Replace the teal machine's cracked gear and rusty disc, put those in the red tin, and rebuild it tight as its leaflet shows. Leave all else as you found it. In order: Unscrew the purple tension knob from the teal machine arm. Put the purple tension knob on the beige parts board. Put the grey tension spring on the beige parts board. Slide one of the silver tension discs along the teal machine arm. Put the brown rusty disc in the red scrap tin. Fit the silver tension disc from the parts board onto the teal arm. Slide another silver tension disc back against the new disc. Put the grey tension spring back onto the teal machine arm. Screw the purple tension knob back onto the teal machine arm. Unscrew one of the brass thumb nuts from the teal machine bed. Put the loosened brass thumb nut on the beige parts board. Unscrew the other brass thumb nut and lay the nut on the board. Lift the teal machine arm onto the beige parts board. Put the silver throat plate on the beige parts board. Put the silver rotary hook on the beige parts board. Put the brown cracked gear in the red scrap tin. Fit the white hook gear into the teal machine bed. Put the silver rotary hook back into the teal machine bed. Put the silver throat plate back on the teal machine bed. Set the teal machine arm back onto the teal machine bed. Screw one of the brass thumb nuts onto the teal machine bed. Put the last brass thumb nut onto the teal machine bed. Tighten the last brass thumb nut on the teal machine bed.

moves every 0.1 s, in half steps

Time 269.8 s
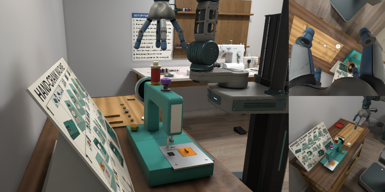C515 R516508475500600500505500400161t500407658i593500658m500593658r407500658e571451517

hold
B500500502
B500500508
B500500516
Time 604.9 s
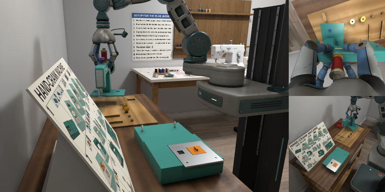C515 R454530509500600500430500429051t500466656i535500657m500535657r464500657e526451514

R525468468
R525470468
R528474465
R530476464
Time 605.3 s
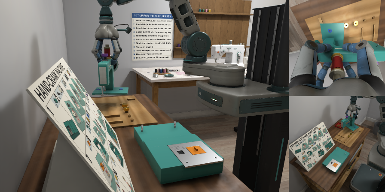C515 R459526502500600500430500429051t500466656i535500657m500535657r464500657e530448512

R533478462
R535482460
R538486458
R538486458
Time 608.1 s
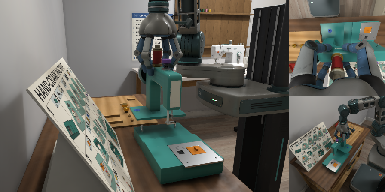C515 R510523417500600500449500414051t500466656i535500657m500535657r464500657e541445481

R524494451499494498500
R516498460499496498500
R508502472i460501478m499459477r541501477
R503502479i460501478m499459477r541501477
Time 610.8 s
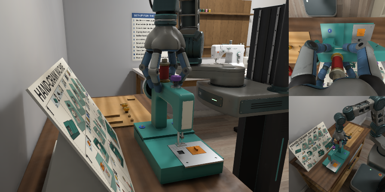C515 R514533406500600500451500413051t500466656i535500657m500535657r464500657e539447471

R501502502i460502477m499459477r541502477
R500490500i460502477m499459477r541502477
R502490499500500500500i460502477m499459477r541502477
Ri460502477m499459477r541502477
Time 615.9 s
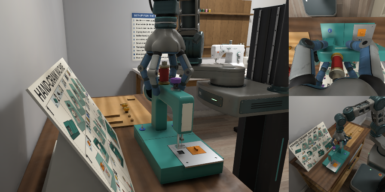C515 R514534407500600500451500413081t500450657i550500657m500550657r450500657e539447471

Rt500496500i505500500m500505500r496500500
hold
Rt500501500i499500500m500499500r501500500
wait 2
R500488500
R500472500
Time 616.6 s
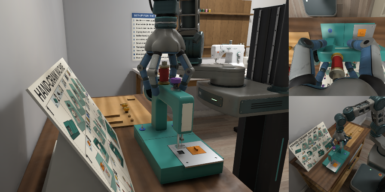C515 R514533407500600500451500413084t500449657i552500657m500552657r448500657e539447471

R500452506
R498438513
R490446535
R480468564
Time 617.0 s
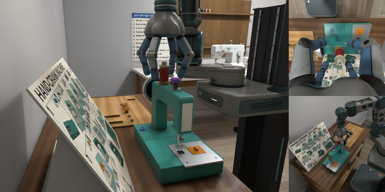C515 R513523410500600500451499413084t500449657i552500657m500552657r448500657e541445476

R473488589
R469496600502498499500
R469498602
R467500604
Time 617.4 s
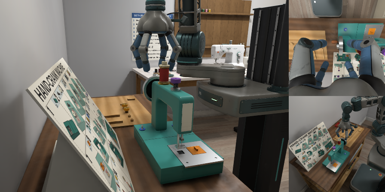C515 R507521430500600500451500413084t500449657i552500657m500552657r448500657e544443491

R467504601
R465508595t500502500i498500500m500498500r502500500
R462518585503518497500t500504500i494500500m500494500r506500500
R460528576506544495500t500501500i499500500m500499500r501500500
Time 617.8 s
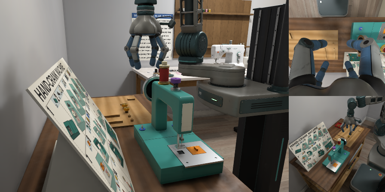C515 R501522448500600500450500413083t500450657i551500657m500551657r449500657e548442502

R456538566509560495500t500505499i492500499m500491499r508500499
R452544561509564495500t500501500i499500500m500499500r501500500
R453548558509564495500t500505499i492500499m500492499r508500499
R453548558509564495500t500499501i502500501m500502501r498500501
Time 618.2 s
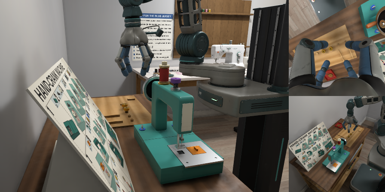C515 R492531463506600504419507442073t500453657i546500657m500545657r454500657e542443501

R453548558509564495500e455518499
R453548558509564495500
R454548560507564496500m500502500
R451548557507564496500
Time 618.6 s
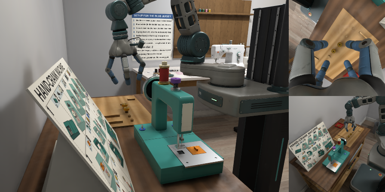C515 R481542477514599506401514492075t500452658i547500658m500547658r453500658e531447500

R456550553507560496500
R462552548506556495500
R473558533505538496500
R486564517503516500500
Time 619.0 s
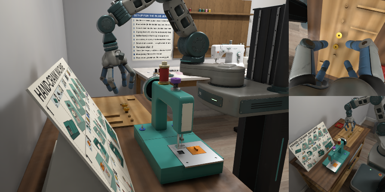C515 R473554487520598503407518531076t500452658i547500658m500547658r453500658e520453501

R495560507
R500550503
R500532500
hold
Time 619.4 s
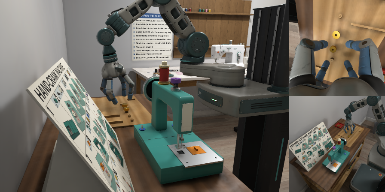C515 R472564488519598504407517533076t500452658i547500658m500547658r453500658e515456500

R502502499
hold
R500500500
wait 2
R499500498
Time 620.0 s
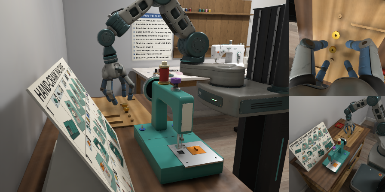C515 R472565488519598504407517532076t500452658i547500658m500547658r453500658e515456500

hold
hold
R501514502t500503500i497500500m500497500r503500500
R501528502t500509500i492500500m500492500r509500500
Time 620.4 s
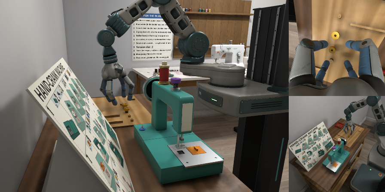C515 R472566488519598504407517532075t500453658i547500658m500547658r453500658e514457500

R501532502t500504499i494500499m500493499r507500499
R502526499t500504500i496500500m500496500r505500500
R503522500t500505500i495500500m500495500r506500500
R500518500t500505500
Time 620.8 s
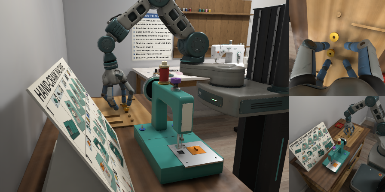C515 R473572488519598504407517532062t500460658i541500657m500540657r460500658e512459499

R500510500t500505500i495500500m500495500
Rt500504499i494500499m500494499r506500499
R502502499t500508497i488500496m500488496r513500495
R500502500t500508497i488500496m500488496r513500495
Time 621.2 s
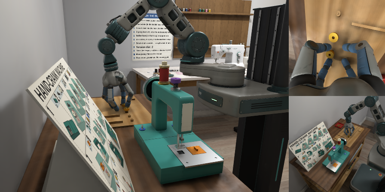C515 R473573488519598504407516532050t500465657i535500657m500534657r466500657e511460499

Rt500510497i485500495m500485495r515500495
Rt500509498i489500496m500488496r512500496
Rm500492497
Rt500510497i495500498m500495498r513500495
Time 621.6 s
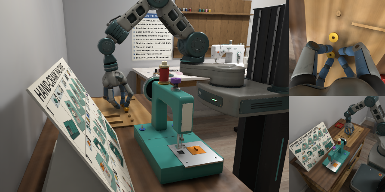C515 R473573488519598504407517532028t500470656i519500651m500518651r474500655e511460499

hold
Ri498500500
hold
hold
hold
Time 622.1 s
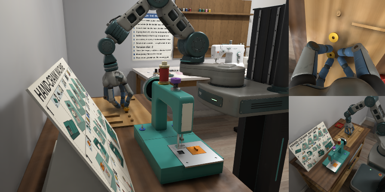C515 R473573488519598504407517532026t500471656i516500651m500516651r474500655e511460499

R500488500
R500474500
R500450497
R501430492
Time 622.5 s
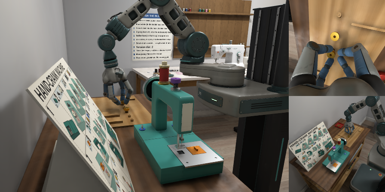C515 R472568488519598504407516532025t500471656i516500651m500516651r473500655e514457499

R505432469
R509446443
R510462416e510494468
R511472399
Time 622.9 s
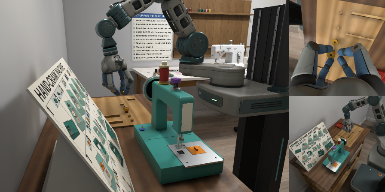C515 R474555476518598504407516532025t500471656i516500651m500516650r473500655e519453496

R515476393
R513476392
R513478395
R514480396
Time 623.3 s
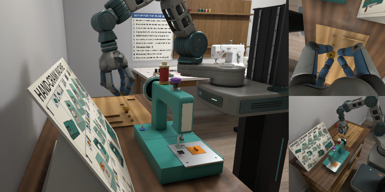C515 R476550454519598504407516532025t500471656i516500651m500516650r473500655e519453484

R517486394
R517492394
R517502394
R520512394
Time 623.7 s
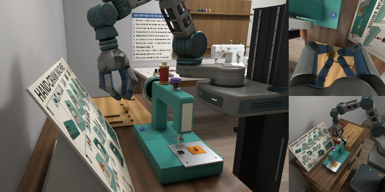C515 R479548434519598504407516532025t500471656i516500651m500516650r473500655e517455471

R524516398e491524437
R526518410
R531520437
R535524460
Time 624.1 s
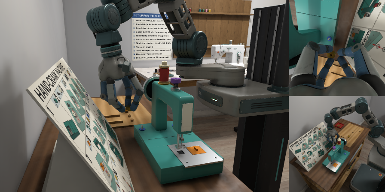C515 R485553412519598504407517532025t500471656i516500651m500516650r474500655e516459459

R539528478
R541530486
R532530494
R518526500
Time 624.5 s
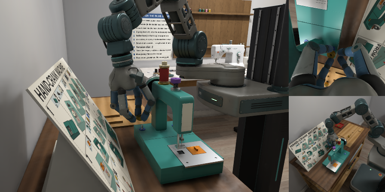C515 R492558409519598504407517532025t500471656i516500651m500516650r474500655e518459456

R507516502
hold
hold
hold
R500502500
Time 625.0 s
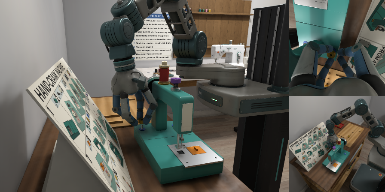C515 R494561409519598504407517532025t500471656i516500651m500516650r474500655e518459455

R500506500
R500510500
R500512500
R500512500
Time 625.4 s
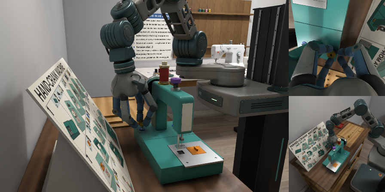C515 R494563409519598504407517532025t500471656i516500651m500516650r473500655e518460455

R500512500
R500510500
R500506500
hold
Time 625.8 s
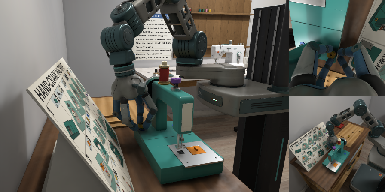C515 R494565409519598504407517532025t500472656i516500651m500516650r473500655e517461454

hold
R500502500t500505498r508500497
Rt500501500r501500500
Rt500499500i501500500m500501500r499500500
hold
R500504500500504497500
R498504501505508490500
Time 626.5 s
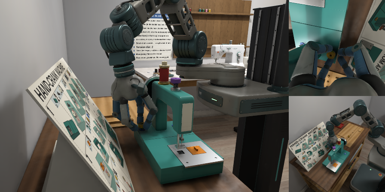C515 R494565409520598504408518534028t500470656i517500651m500516651r471500656e517461454

R496504501506512485500t500501500
R494506500506514482500r502500500
R493504495506512485500r502500499
R493500480504506492500t500502499r503500499
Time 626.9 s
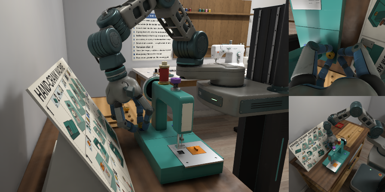C515 R493566409532595506413526543027t500470656i517500651m500516651r469500656e511465451

R497498471
R509498482t500502500r508500498
R522500495r513500496
R531498500r516500495
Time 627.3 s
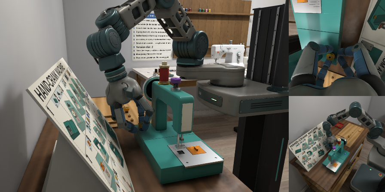C515 R495566408532594506414527543025t500472656i517500651m500516651r464500658e511466450

R525498508r517500494
R502500530r517500494
R482500541r516500494
R475498526m500499500
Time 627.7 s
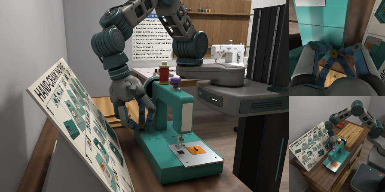C515 R495566412532595506413527542031t500467658i517500651m500517651r480500652e512463453

R474500506r498500501
R469500497t500507497r493500503
R473500486500502500500t500511496r492500504
R490500467t500515495r494500502
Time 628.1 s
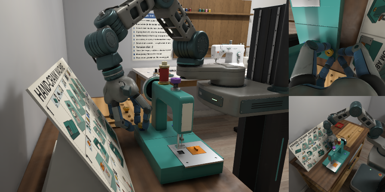C515 R491566410532594506414527543033t500465658i517500651m500517651r475500655e510466452

R509500461t500517494r497500501
R523500478t500508497e508504491
R532500494t500499501
R541500499t500495502
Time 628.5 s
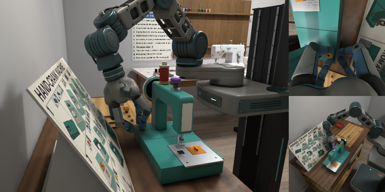C515 R493566408532594506414527543022t500476654i517500651m500516651r467500657e510467451

R535500502t500495502r505500499
R509500523r508500498
R485500541500500500500r510500497
R475500529r506500498
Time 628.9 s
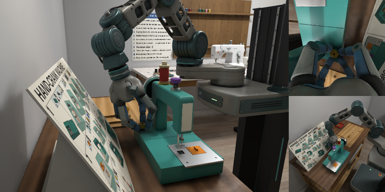C515 R495566412532595506413527542030t500468657i518500651m500517651r474500655e512464453

R471500506i503500501m500503501r501500500
R469500495t500506498r498500501
R473500486t500510497
R491500468500502500500t500514496
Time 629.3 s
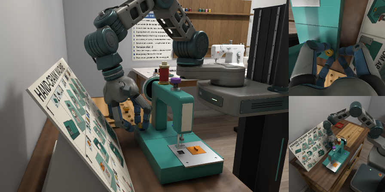C515 R491566410532594506413527542036t500465658i520500652m500519652r473500656e509466452

R510500463t500516495
R523500478r499500500
R532500494t500499500
R540500498t500495502
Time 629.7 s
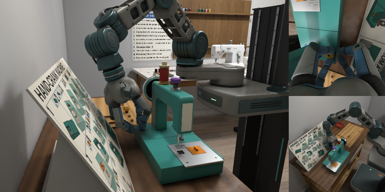C515 R494566408532594506414527543025t500476654i520500652m500520652r467500657e510466450

R534500503r505500498
R506500526r508500497
R484500540r509500497
R475500526r505500499
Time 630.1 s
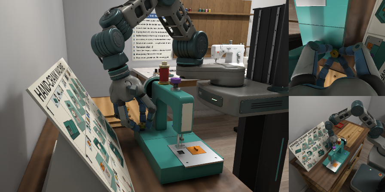C515 R495566412532594506413527542033t500468657i520500652m500520652r474500655e512464453

R473500505i502500501m500501501r500500501
R469500495r498500501
R473500486t500510497
R490502467t500514496r498500500
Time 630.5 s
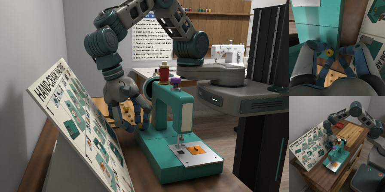C515 R492566411532594506413527542040t500461659i522500653m500521653r473500656e509466452

R509500461t500516495
R523500478m500501500r499500500
R532500494t500499501i501500501r502500500
R540500498t500495502
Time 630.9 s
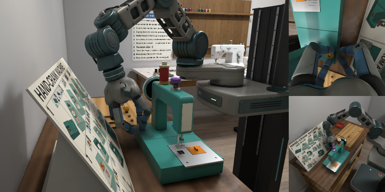C515 R494566408533594506414527543027t500475655i522500653m500522653r466500657e510466450

R532500504m500501500r505500499
R506500526t500497501r508500498e505494527
R485500541r509500497
R476500528r505500499
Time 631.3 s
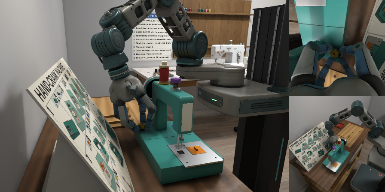C515 R495566413532595506413527542037t500467658i523500654m500523653r473500656e512464454

R473500505r501500500
R468502493t500506498r498500501
R471500485t500510497
R490500467t500514495r498500500
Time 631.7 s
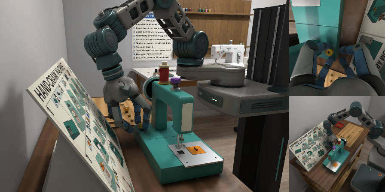C515 R491566410532594506414527542040t500464658i523500654m500523653r472500656e509466452

R510502460t500516495
R525502477
R532500494t500499501i501500500
R540500498t500495502
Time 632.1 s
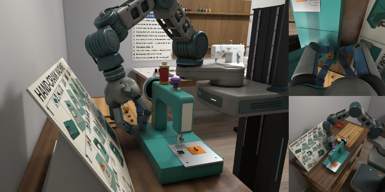C515 R494566408533594506414527543029t500475655i523500654m500523653r465500657e510466450

R532500504r506500499
R505500527r508500498
R484500543r509500498
R476500528r504500499
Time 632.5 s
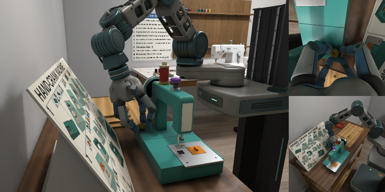C515 R495566413532595506413527542037t500467657i524500654m500523653r473500656e512464453

R474500504r499500500
R468502493t500506498
R473502484t500509497
R490502467t500513496
